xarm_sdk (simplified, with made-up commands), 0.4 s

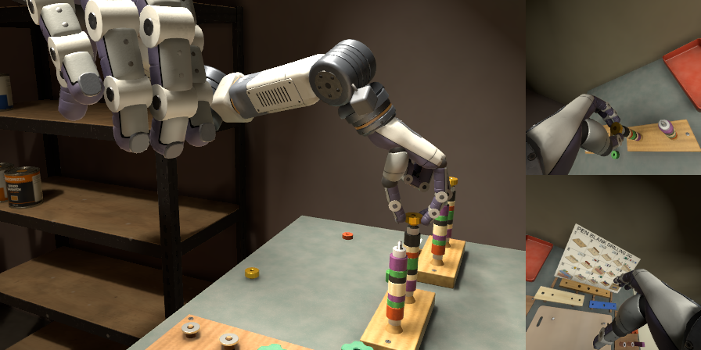R 633 53 356, 0 0 -100, 100 0 0, 96, tips 15 -12 123, 21 106 124, 4 106 125, -13 107 122, -28 104 102. L 536 539 156, -1 0 -100, -75 -66 0, 18, tips 16 -31 124, 24 -64 125, 6 -63 124, -10 -43 56, -22 -42 51. Camera 870 -72 387, -70 67 -25, 69 72 0
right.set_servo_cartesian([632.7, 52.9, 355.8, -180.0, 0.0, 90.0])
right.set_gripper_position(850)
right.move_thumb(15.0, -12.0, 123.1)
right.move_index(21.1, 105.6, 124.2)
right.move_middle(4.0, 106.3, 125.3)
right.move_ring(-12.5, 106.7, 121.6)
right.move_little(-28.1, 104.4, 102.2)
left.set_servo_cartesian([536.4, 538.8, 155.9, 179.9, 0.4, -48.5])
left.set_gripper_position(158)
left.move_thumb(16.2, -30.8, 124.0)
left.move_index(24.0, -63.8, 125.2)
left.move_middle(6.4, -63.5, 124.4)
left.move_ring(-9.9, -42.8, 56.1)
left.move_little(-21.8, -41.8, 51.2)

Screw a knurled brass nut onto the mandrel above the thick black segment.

right.set_servo_cartesian([633.3, 53.2, 355.6, -180.0, 0.0, 90.0])
left.set_servo_cartesian([536.5, 539.1, 155.8, 180.1, -0.2, -95.9])
left.set_gripper_position(27)
left.move_thumb(15.2, -39.0, 122.0)
left.move_index(23.3, -59.5, 124.1)
left.move_middle(6.2, -59.8, 123.4)
left.move_ring(-10.0, -43.0, 55.9)
left.move_little(-21.5, -41.9, 51.3)
